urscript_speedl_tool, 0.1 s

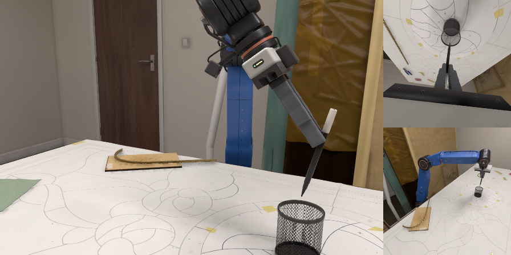R 210 145 558, 54 81 -23, 39 0 92, 9. Camera 379, 0 22 97, 100 0 0

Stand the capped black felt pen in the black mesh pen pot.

speedl(in_tool([0.010, 0.001, 0.007, 0.00, 0.00, 0.00]), a=5)
rq_move(255)
